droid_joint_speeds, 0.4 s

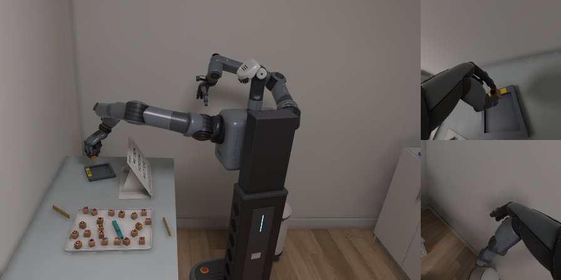R joints 103 38 -62 93 -107 95 -106, 498 86 331, 0 0 -100, 100 0 0, 96, tips 17 -13 122, 29 106 123, 6 107 125, -18 107 121. L joints 43 105 -66 78 -107 80 -72, 398 677 95, 0 1 -100, 42 -91 -1, 7, tips 16 -30 123, 25 -62 125, 6 -45 63, -14 -43 57. Torso joints 626. Base. Camera -1256 693 959, 85 -32 -42, -32 -94 8

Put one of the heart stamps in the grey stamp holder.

[0.00, -0.01, 0.00, -0.01, 0.00, 0.00, 0.00, 0.00, 0.000, 0.000, 0.000, 0.000, 0.000, 0.000, 0.000, 0.000, 0.000, 0.000, 0.000, 0.000, -0.01, -0.05, -0.01, -0.06, -0.02, -0.02, -0.01, 1.00, 0.000, 0.000, 0.000, 0.000, 0.000, 0.000, 0.000, 0.000, 0.000, 0.000, 0.000, 0.000, 0.000, 0.000, 0.000, 0.000]
